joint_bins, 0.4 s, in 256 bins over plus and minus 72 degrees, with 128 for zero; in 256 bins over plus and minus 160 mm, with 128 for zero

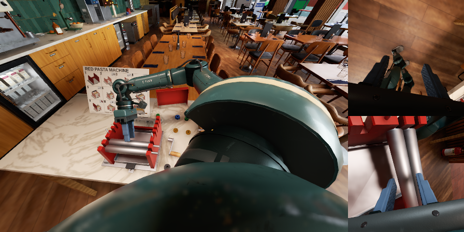R joints 74 53 -88 93 -60 84 2, 394 -189 145, -43 47 -77, -39 68 63, 37. L joints 105 105 -90 130 -83 103 -99, 262 422 261, 0 -1 -100, 82 -58 0, 61. Torso joints 490. Base. Head -55 46. Camera 76 -67 568, 40 -57 -72, -82 -57 0

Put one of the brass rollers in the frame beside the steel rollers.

143 145 127 152 110 140 143 86 128 128 128 128 128 128 128 142 128 128 128 128 128 128
